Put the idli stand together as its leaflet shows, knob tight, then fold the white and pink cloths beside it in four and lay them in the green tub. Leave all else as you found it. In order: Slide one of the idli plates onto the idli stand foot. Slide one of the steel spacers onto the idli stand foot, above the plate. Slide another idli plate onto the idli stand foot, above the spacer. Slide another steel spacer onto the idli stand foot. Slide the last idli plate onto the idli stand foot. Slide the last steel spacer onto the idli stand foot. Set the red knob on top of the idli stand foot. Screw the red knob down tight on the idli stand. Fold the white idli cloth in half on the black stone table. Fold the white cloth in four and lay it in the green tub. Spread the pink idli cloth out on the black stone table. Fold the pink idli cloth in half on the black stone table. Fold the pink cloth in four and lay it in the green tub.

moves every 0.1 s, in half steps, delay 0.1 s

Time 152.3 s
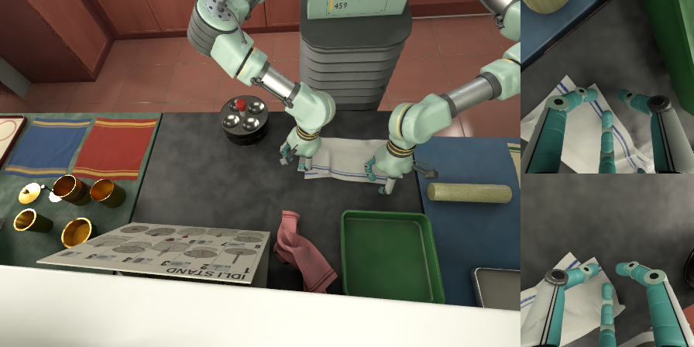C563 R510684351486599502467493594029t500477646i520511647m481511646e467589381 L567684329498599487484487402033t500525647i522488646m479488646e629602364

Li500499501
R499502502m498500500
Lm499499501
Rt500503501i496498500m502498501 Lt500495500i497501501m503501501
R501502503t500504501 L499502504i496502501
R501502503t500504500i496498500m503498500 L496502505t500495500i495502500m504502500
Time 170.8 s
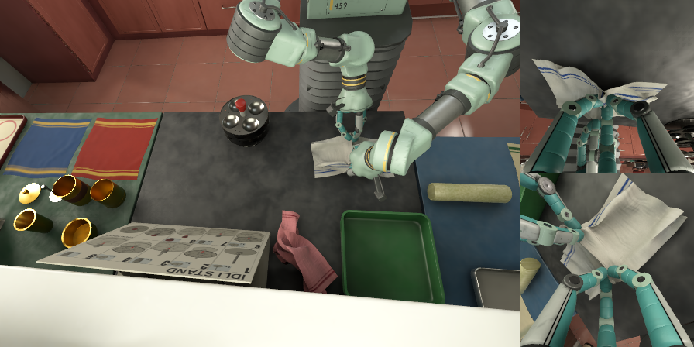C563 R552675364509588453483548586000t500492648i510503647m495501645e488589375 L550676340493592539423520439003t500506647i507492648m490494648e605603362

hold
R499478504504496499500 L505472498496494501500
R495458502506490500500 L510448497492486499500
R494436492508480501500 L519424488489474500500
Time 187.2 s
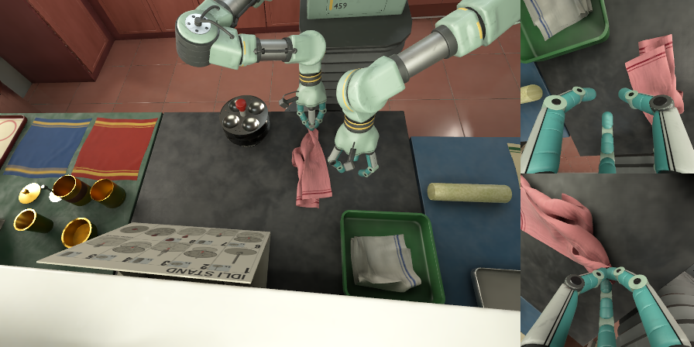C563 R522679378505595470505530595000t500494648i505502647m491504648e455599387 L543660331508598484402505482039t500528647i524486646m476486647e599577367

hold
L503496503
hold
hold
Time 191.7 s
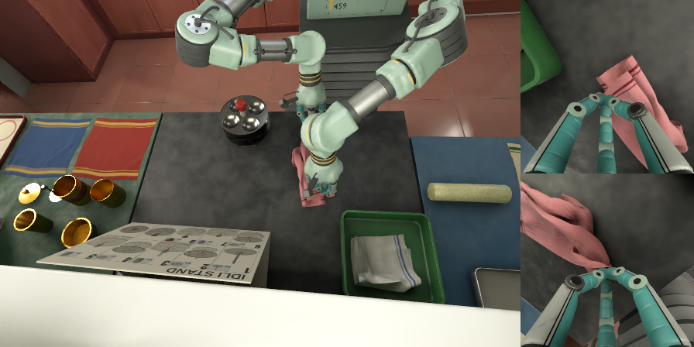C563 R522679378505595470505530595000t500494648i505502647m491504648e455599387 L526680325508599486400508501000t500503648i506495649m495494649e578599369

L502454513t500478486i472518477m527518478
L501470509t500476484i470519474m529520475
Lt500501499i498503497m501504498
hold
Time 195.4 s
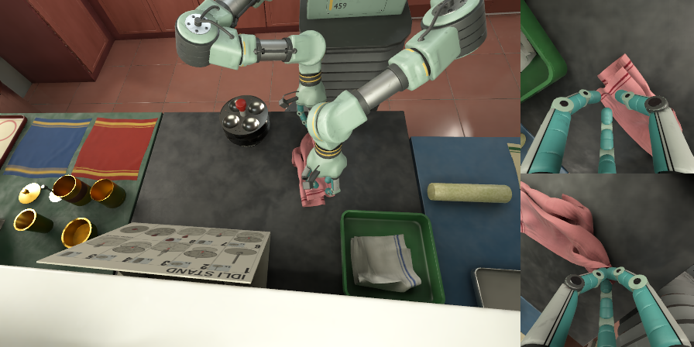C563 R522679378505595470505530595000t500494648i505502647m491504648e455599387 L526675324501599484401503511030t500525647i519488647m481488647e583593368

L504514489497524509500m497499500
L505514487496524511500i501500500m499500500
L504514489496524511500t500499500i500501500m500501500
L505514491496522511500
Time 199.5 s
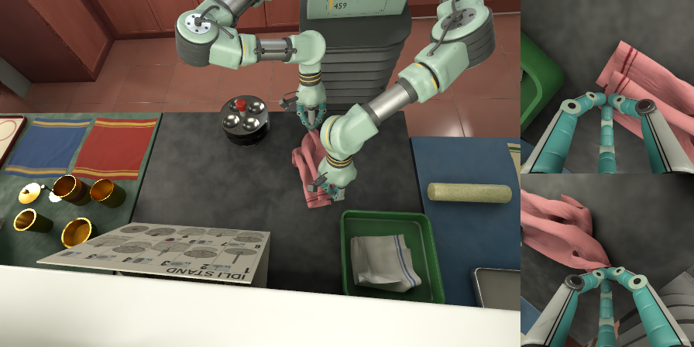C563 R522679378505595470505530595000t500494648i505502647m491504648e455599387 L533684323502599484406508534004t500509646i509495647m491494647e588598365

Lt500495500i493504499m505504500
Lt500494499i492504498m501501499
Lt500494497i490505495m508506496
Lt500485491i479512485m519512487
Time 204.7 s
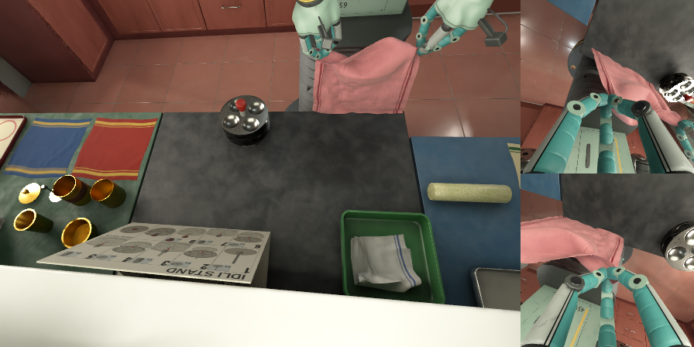C563 R525614384522596515408515537000t500494648i506502648m492504647e449562405 L581614379481596519441504419000t500507647i506498647m493493648e658556392

hold
hold
hold
hold
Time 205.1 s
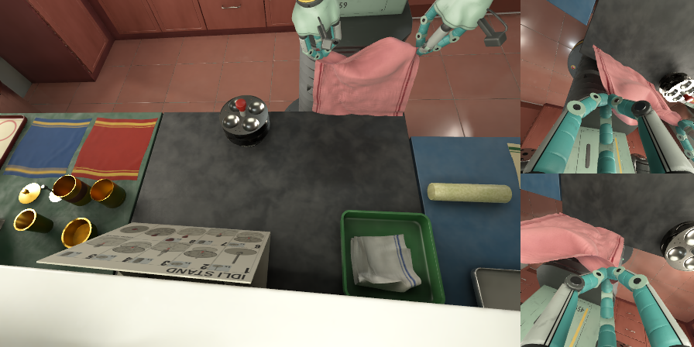C563 R525614384522596515408515537000t500494648i506502648m492504647e449562405 L581614379481596519441504419000t500507647i506498647m493493648e658556392

hold
hold
hold
hold
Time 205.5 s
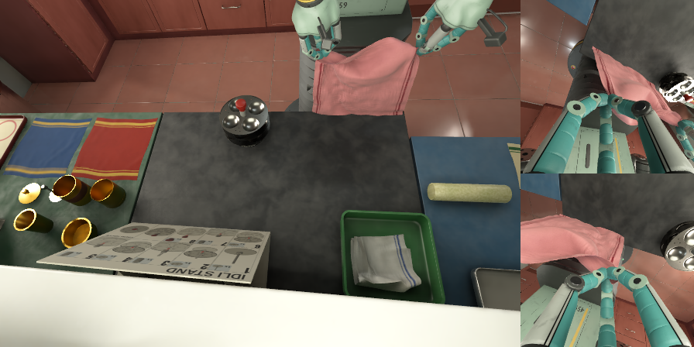C563 R525614384522596515408515537000t500494648i506502648m492504647e449562405 L581614379481596519441504419000t500507647i506498647m493493648e658556392

hold
hold
hold
hold
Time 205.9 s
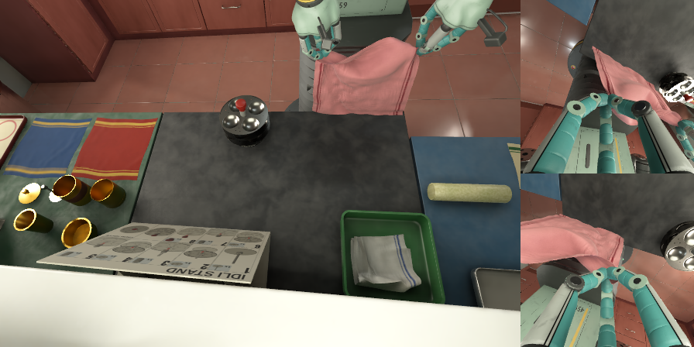C563 R525614384522596515408515537000t500494648i506502648m492504647e449562405 L581614379481596519441504419000t500507647i506498647m493493648e658556392

hold
hold
R501498526506500500500 L503498527506498500500
R503500552515500499500 L507500553515498499500
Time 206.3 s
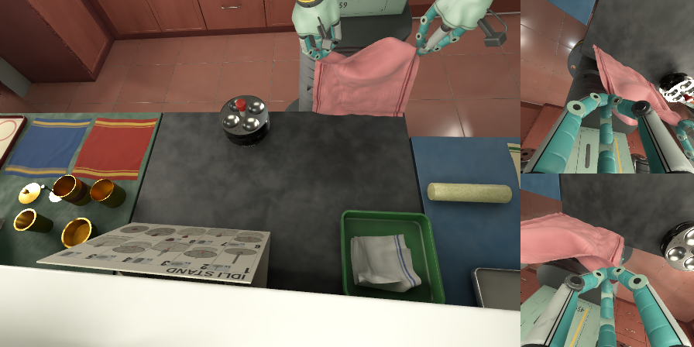C563 R525614384522596515408515537000t500494648i506502648m492504647e449562405 L581614379481596519441504419000t500507647i506498647m493493648e658556392

R504500584524500498500 L509500582524498498500
R506506598529500497500e486514504 L510506597529500497500
R505528593527500497500 L510528593527500497500
R504554578522500497500 L509556577522500497500e511530487
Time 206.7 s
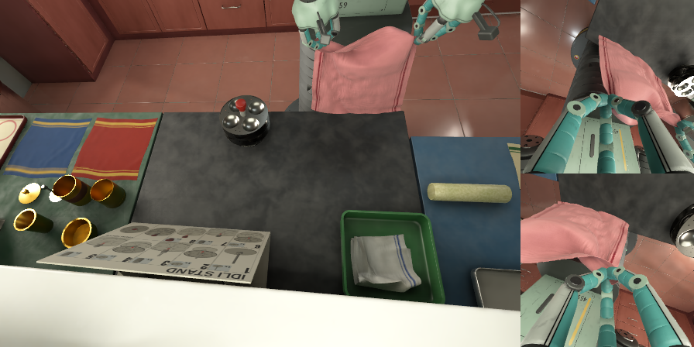C563 R526615395523594525408512538000t500494648i506502648m492504647e447564405 L582615390481594529442513419000t500507647i505498647m494493648e661557393

R502582549 L506584549
R501600526 L504600525
R500608511 L502608511
R501610504 L501610504502500501500t500487493i484509490m516512489
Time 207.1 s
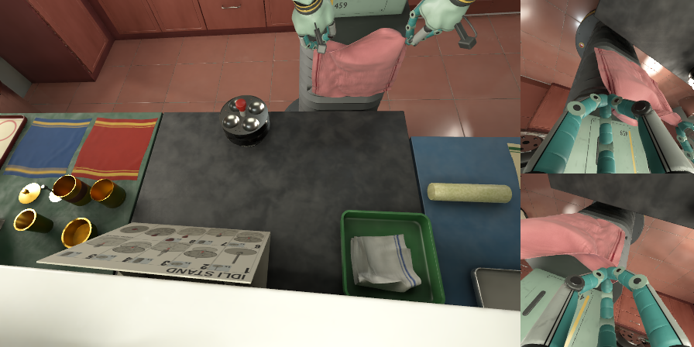C563 R526626406524591534408509539000t500494648i506502648m492504647e445571403 L583627400483591538442522421000t500507647i505498647m494493648e662563390

R498606493e500556475 L499606491e488554462
R497600478 L497600478t500488494i486508491m514512490
R496590458 L496588458t500486492i483509488m516513487
R495580443 L495580443498500499500t500484491i480511486m519515485
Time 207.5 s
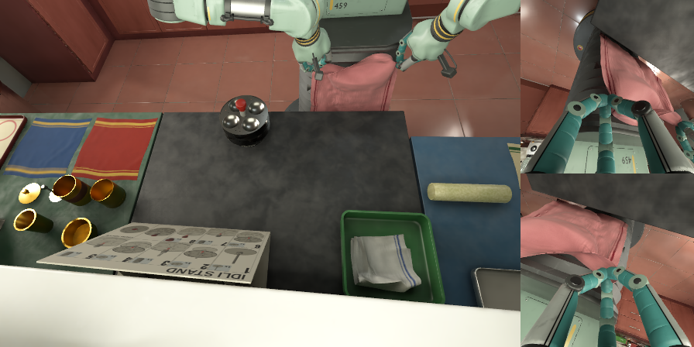C563 R526645405524591535409509539000t500494648i506502648m492504647e444581398 L583645399482590539442523421000t500507647i505498647m495493648e661572384

R494572428496500501500 L494572428494500500500t500488494i486508491m514512490
R492568419491500501500 L492568419489500500500
R491564410485500501500 L493564411482500502500
R491562406480500502500 L491562404480500502500
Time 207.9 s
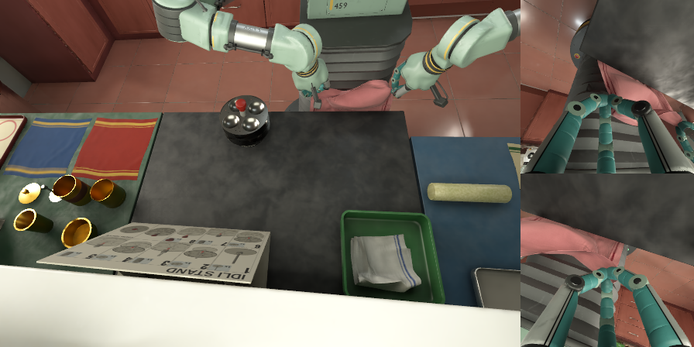C563 R525658393524591534408510539000t500494648i506502648m492504647e446589394 L582659388482591537442521421000t500507647i505498647m495493648e657580378

R489558399476500502500 L492558397478500503500t500486492i483509488m516513488e472524477
R490556397476500502500 L490554395478500503500t500487493i484508490m515513489
R488548394478500503500 L491546393478498501500t500485491i482510487m517514486
R490542395480500502500 L492540396480498502500t500483490i479511485m520515484
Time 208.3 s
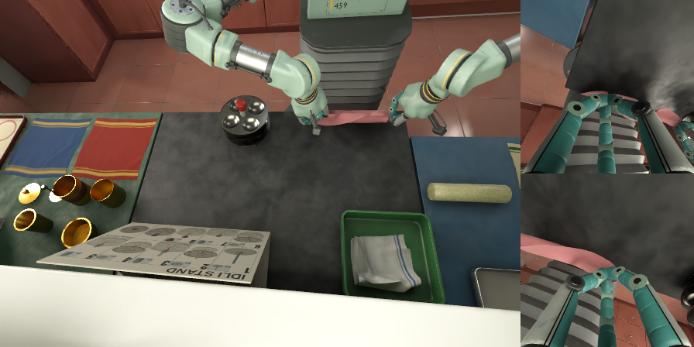C563 R524669376523595523408513538000t500494648i506502648m492504647e449593391 L581669370481594527442511419000t500507647i505498647m495493648e653584374

R490532395482500502500 L492532396480498502500t500481488i477513482m522517481
R490528395482500502500 L492528396482500502500t500487493i484509489m515513489
R490524395482500502500e539512473 L490524395482500502500t500488494i486508491m513512491
R490522395482500502500 L490524395483500500500
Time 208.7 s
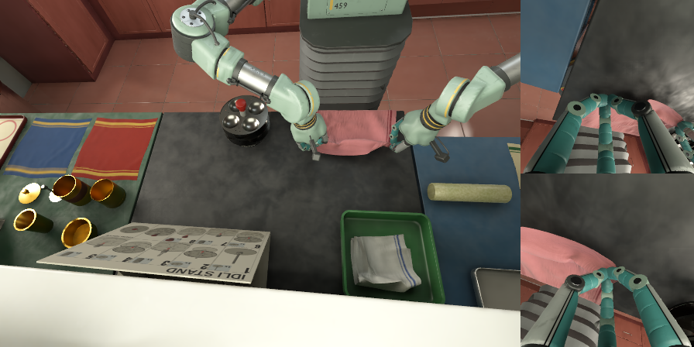C563 R522676357522597513408516536000t500494648i506502648m492504647e454597387 L579676352480597516442502418000t500507647i505498647m496493648e648589371

R490522395482500502500 L490522395483500500500t500486492i483509488m516513488
R492522397483500500500 L489522399483500500500t500487493i484508489m514513489
R491520412485500501500 L491518412485500501500t500485491i482510487m517514486
R493514430487500500500 L493514430487500502500t500483490i479511485m519516484
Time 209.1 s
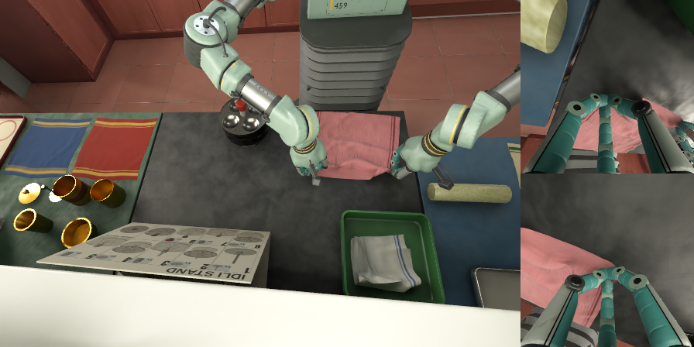C563 R520681338521598504408518534000t500495647i506502648m492505648e460599383 L578681333480598507442494419000t500507647i505498647m496493648e641594368

R498506459 L498508459t500484491i481510486m518515486
L500502481t500488494i485507491m513512491
R501498498
Lm513512490
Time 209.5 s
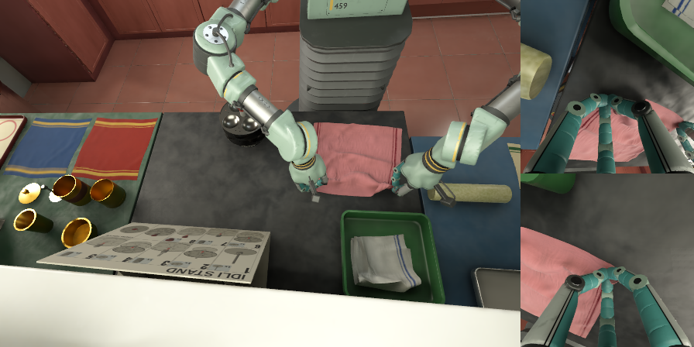C563 R519683329521598499408520533000t500495647i506502648m492505648e464602381 L577683323479598502442490419000t500507647i505498647m496493648e637597366

hold
Rt500523485i472485477 Lt500489494i486507491
Rt500511491i483491486m518490486 Lt500498497i495502495m504506495
Rt500488498i506504496m496503496 Lt500515499i512492499m487497498
Rt500474500i522514499m480512499 Lt500524499i523485499m476490499
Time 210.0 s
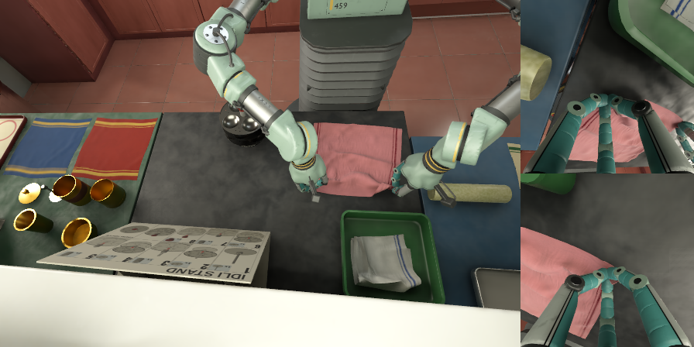C563 R519683329521598498408520533000t500494647i506502647m492505647e464602381 L577683323479598502442489419000t500508647i506498647m495493648e637597366

Rt500476500i525516501m478514500 Lt500524501i523485501m476488501
Rt500481501
Rt500492500i509505501m492505501 Lt500506500i507496500
hold
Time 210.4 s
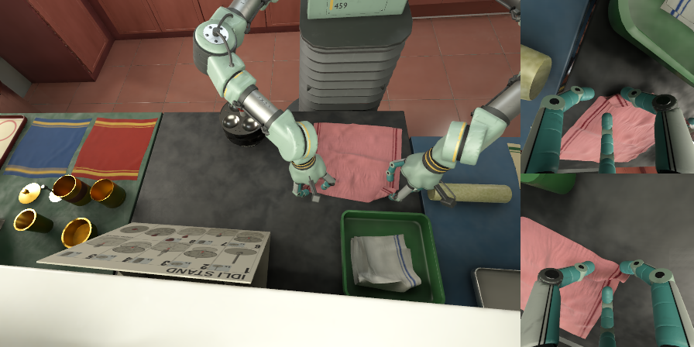C563 R519683329521598498408520533048t500468646i528516646m472516646e464602381 L577683323479598502442489419049t500533647i528484647m472483647e637597366

hold
hold
Ri499500500
Rm500499500
hold
R501496503
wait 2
R500492500 L499494502
R497474497 L502484501
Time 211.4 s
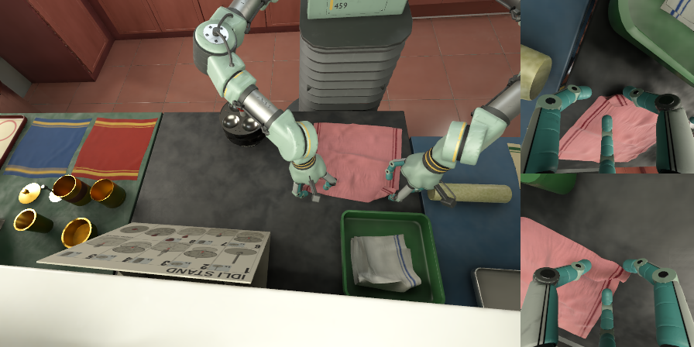C563 R519683329521598498408520533054t500465647i530518647m469517647e464602381 L577683323479598502442489419054t500535647i530483646m469482647e637597366

R491452495499502502500 L503470497
R489436500499508504500 L508452494
R488436515502518507500 L511440498499500497500
R494454536504536514500 L516444516498504489500
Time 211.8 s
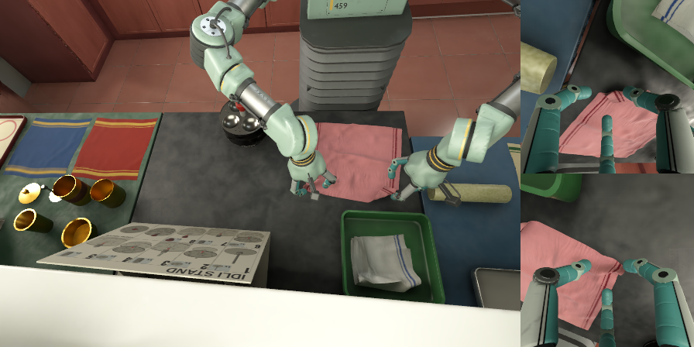C563 R518675328520598498408519535054t500465647i530518647m469517647e464598382 L577678322479598502442489419054t500535647i530482646m469482647e638595366

R498476554505556521500 L520458541497508478500
R503494569504568525500 L522480565494510468500
R505504576505572527500 L523498578494512464500e473444505
R506506579505574527500 L521506579494512464500e467454503
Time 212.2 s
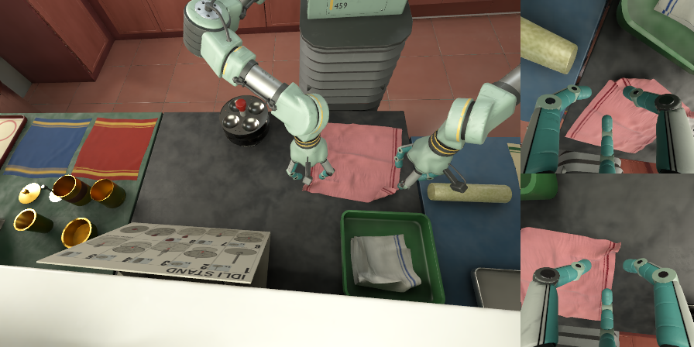C563 R518672337508600496422508562054t500465647i530518647m469517647e463591383 L581672329492600500438495422054t500535647i530482646m469482647e638586368

R504508578507574528500 L519510572497512467500e468470499
R505506572506568525500 L515508558497508473500e478492496
R504506561505560523500 L512506544498506480500e484498497
R504504542503540516500 Le489504496
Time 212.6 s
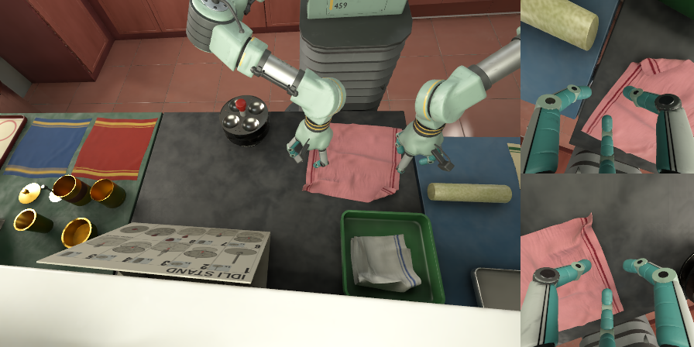C563 R518673349491600500454496589054t500465647i530518647m469517647e467587382 L585674340510599497433505426054t500535647i530482646m469482647e634579369

hold
L501496504
hold
hold
hold
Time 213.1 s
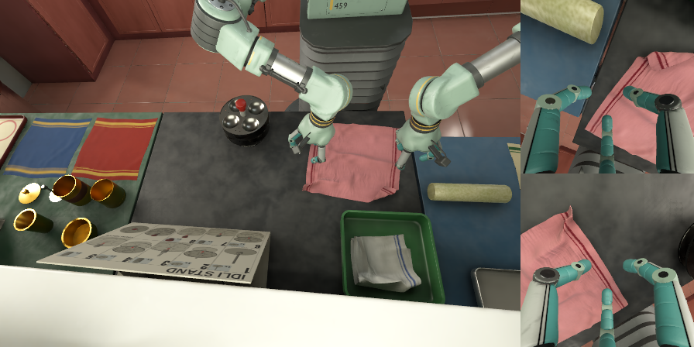C563 R518674353486599502466493594054t500465647i530518647m469517647e469586381 L585674342513599497433507427054t500535647i530482646m469482647e633579369

hold
R501512504t500499500i501500500m500501500 L499514504498502499500
R500528506501502498500 L499530504
R499542508 L498542506499504497500
R499544508 L499542504
R500538506 L499538504
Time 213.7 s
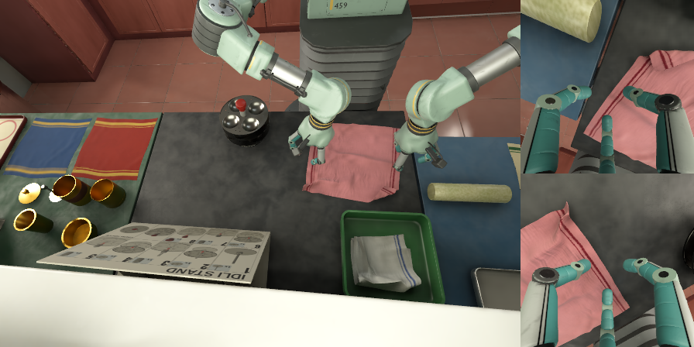C563 R518678354486599503467493594055t500464647i531518647m469518647e469589380 L585678343514599496432507427054t500535647i530482646m469482647e632582368

R501530504 L501532504
R501518503 L501518503
L501508503
Rm499500500
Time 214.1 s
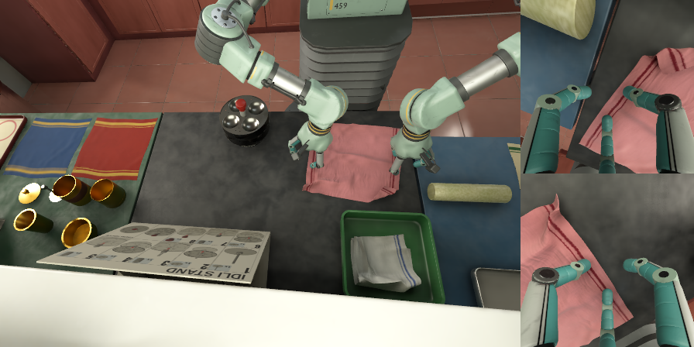C563 R518684354487599503467493594055t500464647i531518647m470518647e469593380 L585684343514599496431507428054t500535647i530482646m470482647e631585366

Lm500501500
hold
Rt500504500i496498500m503497500 Lt500496500i497502500m503503500
Rt500505500i495497500m504497500 L499502502t500495500i496502500m504503500
R502502501i495497500 L497502503t500495500i496502500
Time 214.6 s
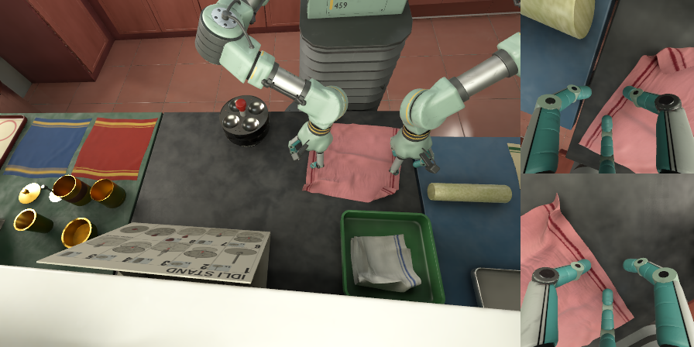C563 R518684354487599503467493594053t500465646i530517647m470518646e469593380 L585684343514599496431507428053t500534646i530483646m470482646e631586366

R504502501t500504500i495497499m504498500 L495502502t500495500i496502500m504503500
R506502502t500504500i495497499m503498500 L495502502t500496500i496502500
R506502502t500504501i495497500m503497501 L495502502t500496500i496502500m503503500
R506502502t500504500i496498500m503497500 L495502502t500496500i496503500m503503500
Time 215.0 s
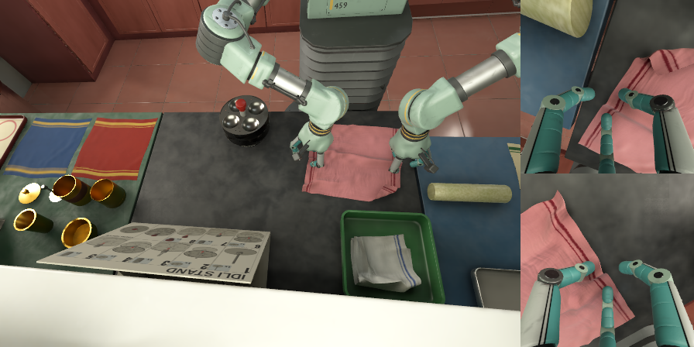C563 R519684354487599503467493594040t500471646i524513646m476515646e470593379 L584684343514599496431507428041t500527646i525485646m475484646e631586366

R506502502t500504500i496498500m503497500 L495502502t500496500i496503500
R506502500t500504500i496498500m504497500 L495502502t500496500i496503500m502503500
R506502500t500504500i496498500 L494502504t500497501i496502500m502503501
Rt500503501i496498500m503498501 L494502504t500497501i496502500m502503501
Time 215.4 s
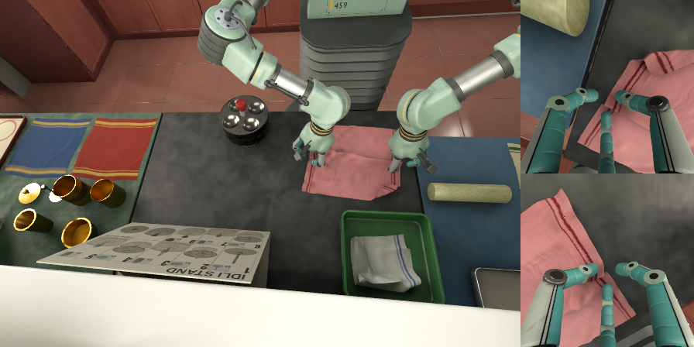C563 R520684354487599503467493594029t500477646i519511646m480512646e471593379 L583684343514599496431507428031t500521646i520489646m478486646e630586366

R506502502t500503501i496498500m503498501 L494502504t500497501i496502500m502503501
R506502502t500503501i496498500m503498501 L494502504t500496500i496502500m503504500
R506502502t500504500i496497500m504497500 L494502504t500496500i496502500m503504500
R506502502t500504500i496497500m504497500 L495502502t500496500i496503500m503504500
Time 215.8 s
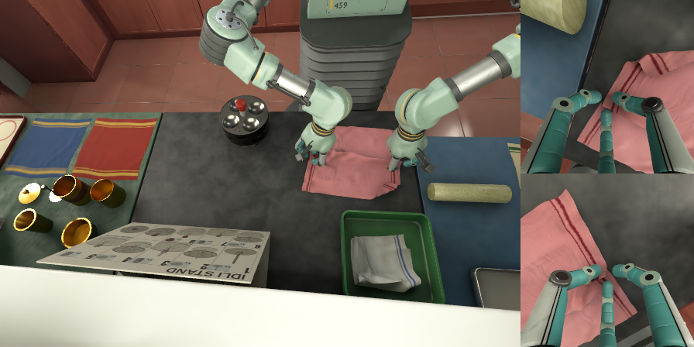C563 R521684354487599503467493594019t500482646i514508647m485510647e472594379 L582684343514599496431507428021t500516646i515491647m482488646e629586366

Rt500504500i496497500m504497500 L497502503t500496501i496503500m502503501
Rt500504501i495498500 Lt500496501i496503500m502503501
Rt500504501i495498500m503497501 Lt500496501i495502500m503503501
Rt500504501i495497500m503497501 Lt500495500i495502500m503504500
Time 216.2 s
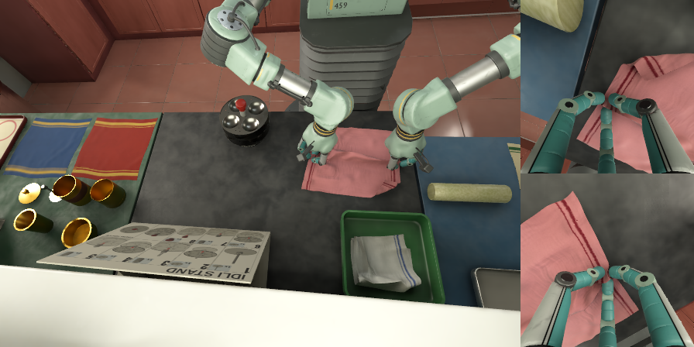C563 R521684353487599503467493594007t500488646i510505647m490507646e472594378 L582684344514599496431507428010t500510646i511494647m486490646e628586366

R499502502t500505500i495497499m504497500 Lt500495500i495503500m504504500
Rt500506500i494496499m505496500 Lt500495500i495503500m504504500
Rt500501499i493495498m506496499 Lt500495500i494504499m504503500
Rt500507496i490493494m508494495 Lt500495499i493504498m505504499
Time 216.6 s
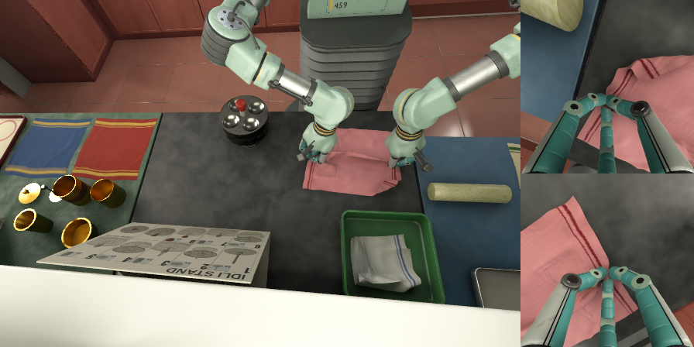C563 R521684353487599502467493594003t500491648i508506649m492506648e472594378 L581684344514599496431507428002t500505647i507496648m489493647e628586366

Rt500517491i480487486m518488487 Lt500493496i490506494m507506496
Rt500524486i472483477m526484479 Lt500484491i480512486m518512488
Rt500525485i471482475m528482477 Lt500477485i471517477m527517480
Lt500476484i470518475m528518478
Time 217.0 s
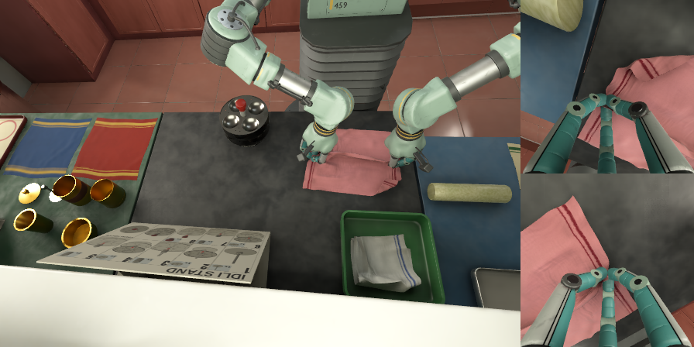C563 R521684353487599503467493594000t500492647i505505648m494506648e472594378 L581684344514599496431507428000t500505648i506496649m490492647e628586366

hold
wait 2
R501482503501500498500 L499484502501498503500
R506460502499498496500 L495462502501494504500
R508436496498496493500 L492440499502490507500
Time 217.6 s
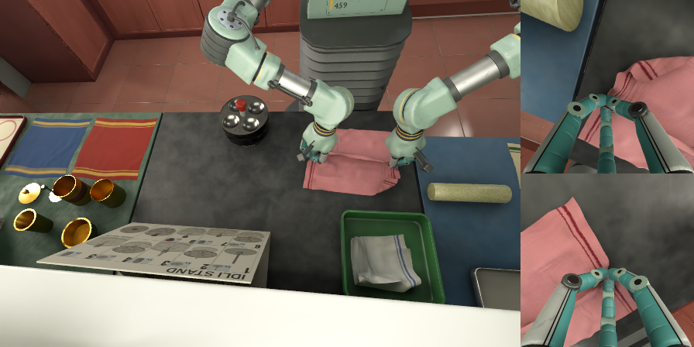C563 R522683353487599503467493594000t500492647i505505648m494506648e472594378 L581684344513599497432507427000t500504647i506496648m490492647e628586366

R510424491496496492500 L489426496502488507500
R505420474499496491500 L489422483502488507500t500482489i477515482m522515485
R498420457499496491500 L488420468501490509500t500488493i484510489m515511491
R492422438500494494500 L490422450502492507500
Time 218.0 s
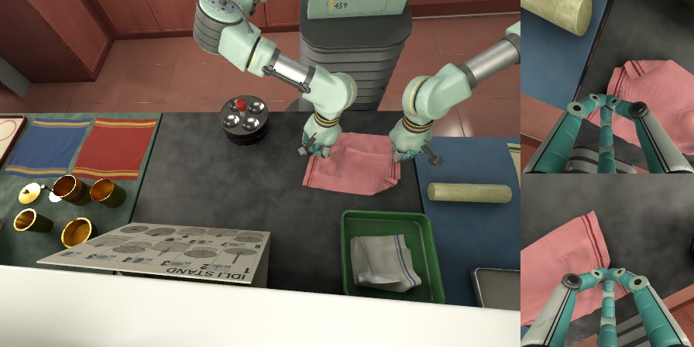C563 R523671351492600501464496593000t500492647i505505648m494506648e470587380 L579672342509600498436505423000t500504647i506496648m490492647e631580368

R489426428500494494500 L490424439502494507500t500487493
R489428424500494494500 L490424433500494506500
R489428424498494493500 L490426433500494506500
R489428424498494493500 L489426435500494506500
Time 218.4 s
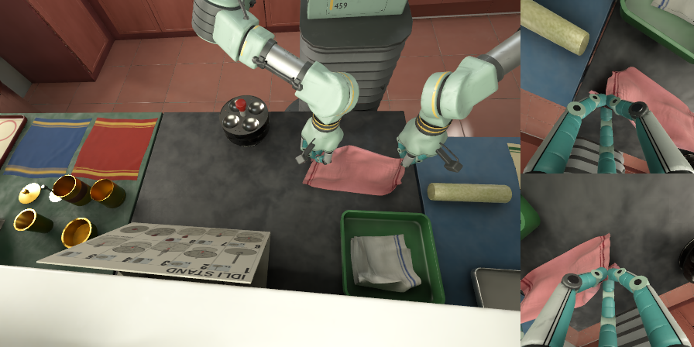C563 R521659338496600502461497592000t500492647i505505648m494506648e471581381 L578659331505600499439503421000t500505648i506496648m490492647e630576369

R490430426498496495500 L488428437500496506500
R490440437498496495500 L492438444500496506500
R494452451 L494452458
R495470473499498497500 L496470475
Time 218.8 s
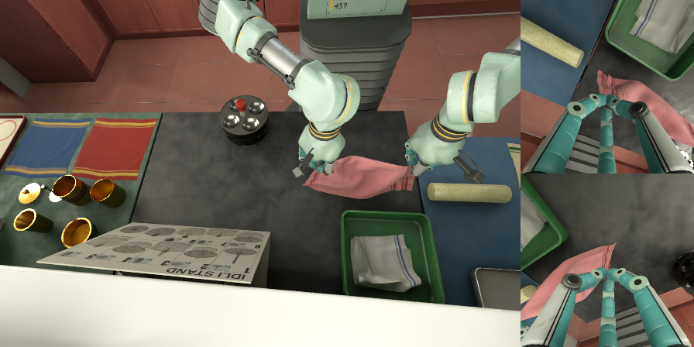C563 R520648326499600500458499591000t500492647i505505648m494506648e476578381 L576648321501600500442501419000t500505648i506496648m490492647e625573369

R498484489
hold
hold
hold
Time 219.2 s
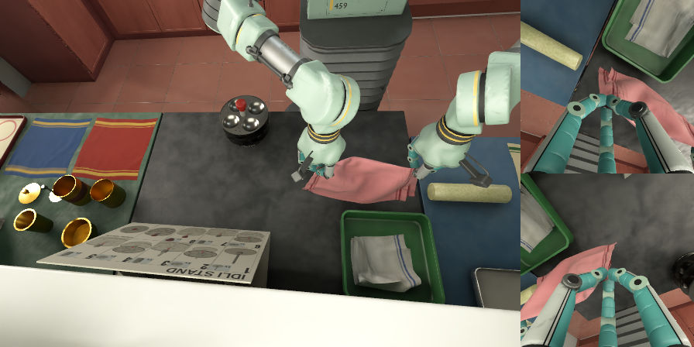C563 R519645323500600500458500591000t500492647i505505648m494506648e478577380 L575645318501600500442501419000t500505648i506496648m490492647e623573369

L501498503499500502500
hold
hold
hold
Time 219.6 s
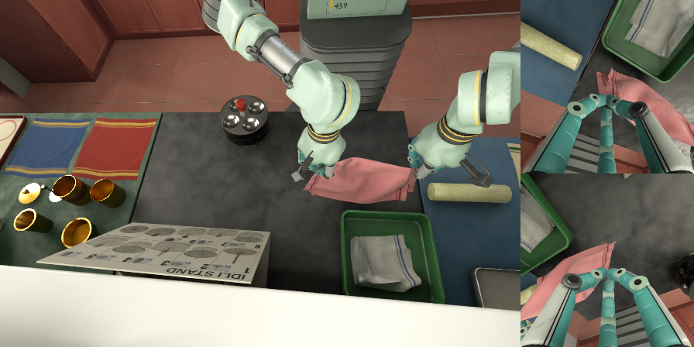C563 R519645323500600500458500591000t500492647i505505648m494506648e478577380 L575645318500600500442500419000t500505648i506496648m490492647e623573369

hold
hold
hold
hold
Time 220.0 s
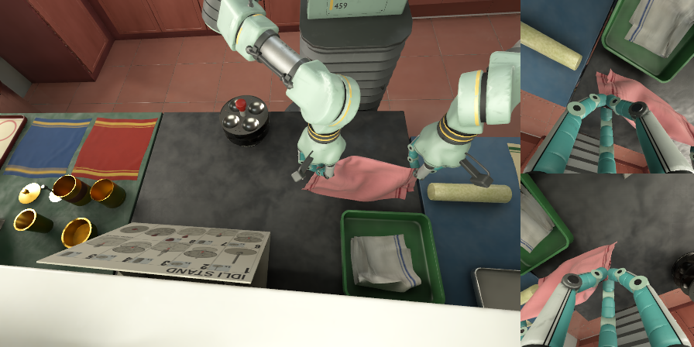C563 R519645323500600500458500591000t500492647i505505648m494506648e478577380 L575646318500600500442500419000t500505648i506496648m490492647e624573369

hold
hold
hold
hold
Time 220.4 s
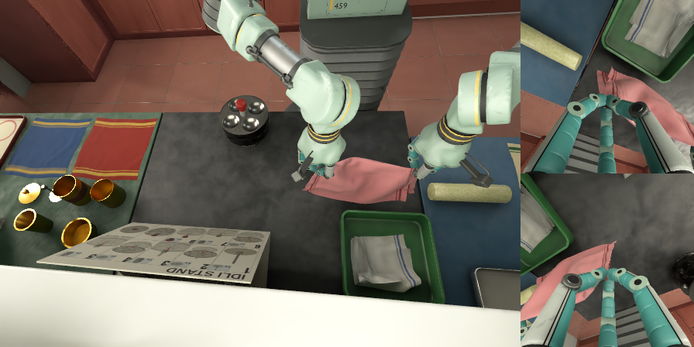C563 R519645323500600500458500591000t500492647i505505648m494506648e478577380 L575646318500600500442500419000t500505648i506496648m490492647e624573369

hold
hold
hold
hold
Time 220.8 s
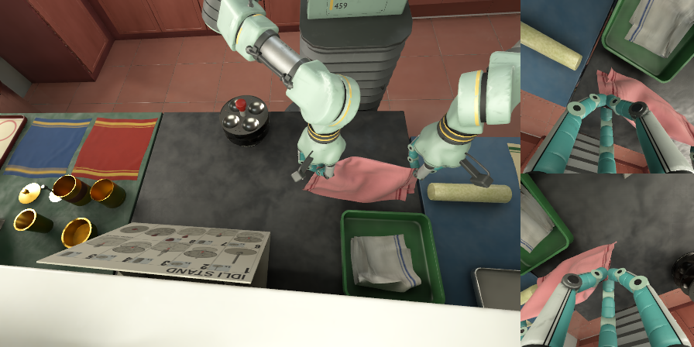C563 R519645323500600500458500591000t500492647i505505648m494506648e478577380 L575646318500600500442500419000t500505648i506496648m490492647e624573369

hold
hold
hold
hold
